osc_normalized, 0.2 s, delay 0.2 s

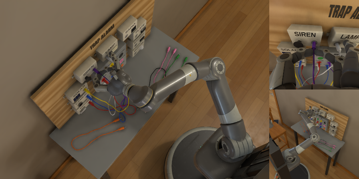R 718 279 339, 91 11 -39, 12 -99 0, 1, tips 0 -14 158, 30 101 173, 0 10 161, -30 101 173. Base. Camera 234 574 1490, 26 -28 -92, -70 -71 3

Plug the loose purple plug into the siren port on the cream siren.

[-0.021, -0.001, 0.002, 0.000, 0.000, 0.000, 0.73, 0.000, 0.000, 0.000, 0.000, 0.022, -0.018, 0.000, 0.000, 0.000, 0.000, 0.011, -0.011, 0.000, 0.000, 0.000]
